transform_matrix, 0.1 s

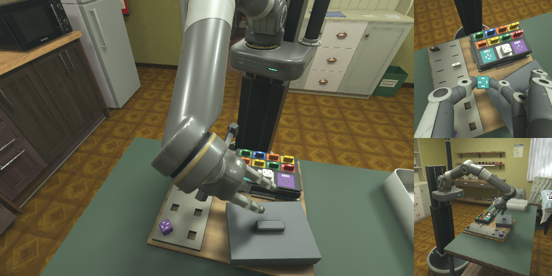R 601 150 142, -54 -2 -84, 0 100 -3, 21, tips 0 -23 175, 30 107 171, 0 21 178, -30 100 175. Base. Camera 898 282 580, -61 -41 -68, -54 84 -1
matrix: -0.841 0.002 -0.541 0.601 0.017 1.000 -0.024 0.150 0.540 -0.029 -0.841 0.142; gripper: 0.021; thumb: 0.000 -0.023 0.175; index: 0.030 0.107 0.171; middle: 0.000 0.021 0.178; ring: -0.030 0.100 0.175
base: 0.000 0.000 0.000

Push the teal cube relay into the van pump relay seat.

matrix: -0.827 0.167 -0.537 0.589 0.155 0.986 0.069 0.151 0.540 -0.026 -0.841 0.144; gripper: 0.006; thumb: 0.000 -0.002 0.167; index: 0.030 0.109 0.170; middle: 0.000 -0.014 0.162
